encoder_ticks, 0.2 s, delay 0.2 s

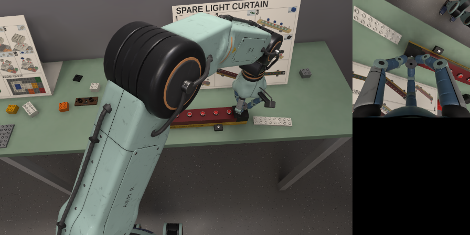R joints 43 33 85 7 55 -131, 398 -384 85, 0 -2 -100, 9 100 -2, 20, tips 0 -18 146, 15 9 146, -16 9 146. Torso joints 253. Base. Camera -29 -196 722, 53 5 -85, -3 -100 -7
2536,2421,3016,2123,2675,559,20,0,-18,146,15,9,146,-16,9,146,253,0,0,2048

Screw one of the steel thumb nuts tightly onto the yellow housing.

2534,2427,3022,2122,2662,560,5,0,-3,139,-1,-3,136,1,-3,136,253,0,0,2048
